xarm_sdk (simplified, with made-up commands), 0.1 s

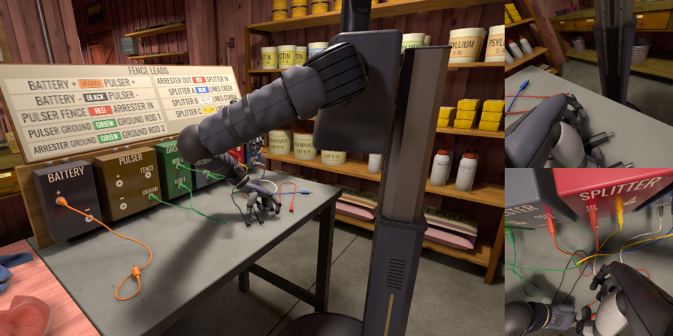R 407 -189 194, -27 83 -48, 29 -41 -87, 16, tips 17 25 106, 17 69 108, 7 43 74, -10 41 66, -22 39 59. L 286 9 7, -25 34 -91, 81 59 0, 34, tips 16 -12 114, 16 -78 109, 7 -43 74, -10 -40 66, -22 -39 60. Base. Camera 14 823 471, 34 -89 -31, -94 -35 -2
right.set_servo_cartesian([407.4, -189.5, 193.5, -119.2, -7.4, 22.1])
right.set_gripper_position(146)
right.move_thumb(16.6, 24.7, 106.3)
right.move_index(17.0, 69.3, 107.5)
right.move_middle(6.5, 43.0, 74.4)
right.move_ring(-9.6, 40.6, 66.4)
right.move_little(-21.5, 39.4, 59.1)
left.set_servo_cartesian([285.8, 9.1, 6.8, 179.8, -25.0, 125.9])
left.set_gripper_position(298)
left.move_thumb(16.3, -12.2, 114.0)
left.move_index(15.9, -78.5, 109.5)
left.move_middle(6.6, -43.2, 73.6)
left.move_ring(-9.9, -40.4, 66.1)
left.move_little(-21.7, -38.7, 59.9)
base.move(0.0, 0.0, 0.0)

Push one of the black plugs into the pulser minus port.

right.set_servo_cartesian([407.4, -189.3, 193.7, -119.2, -7.4, 22.1])
right.set_gripper_position(151)
right.move_thumb(16.7, 24.7, 106.2)
right.move_index(17.3, 69.8, 107.5)
right.move_middle(6.5, 43.3, 74.0)
right.move_ring(-9.6, 40.5, 65.8)
right.move_little(-21.1, 39.3, 58.9)
left.set_servo_cartesian([284.3, 11.5, 1.7, 180.0, -25.0, 125.8])
left.set_gripper_position(174)
left.move_thumb(16.3, -24.2, 106.0)
left.move_index(16.9, -67.5, 107.5)
left.move_middle(6.6, -43.5, 73.1)
left.move_ring(-10.0, -40.1, 65.5)
left.move_little(-21.5, -38.6, 59.9)
base.move(0.1, 0.0, 0.0)
